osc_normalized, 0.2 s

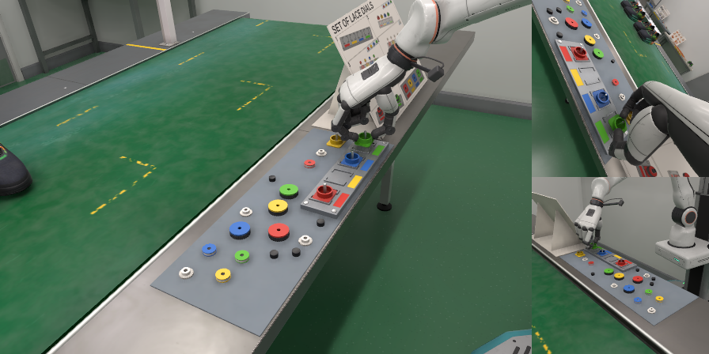R 647 -5 27, 2 -14 -99, 77 64 -7, 14, tips 24 41 154, 25 89 156, 9 62 95, -14 58 85, -31 58 77. Camera 183 839 551, 57 -61 -55, -76 -65 -6

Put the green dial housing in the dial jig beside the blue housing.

[-0.007, -0.003, -0.036, -0.030, 0.034, 0.000, 1.00, 0.000, 0.000, 0.000, 0.000, 0.000, 0.000, 0.000, 0.000, 0.000, 0.000, 0.000, 0.000, 0.000, 0.000, 0.000]
